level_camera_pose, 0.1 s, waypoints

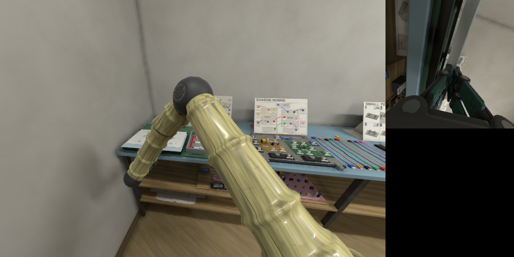R -213 483 650, 27 1 96, 0 -100 1, 2. Base. Head -8 27. Camera 543, 0 46 89, 100 0 0
R447621413527501596500400501002 B500500500 E500500

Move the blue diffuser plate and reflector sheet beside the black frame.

R443621413526499596500400499000 E503501
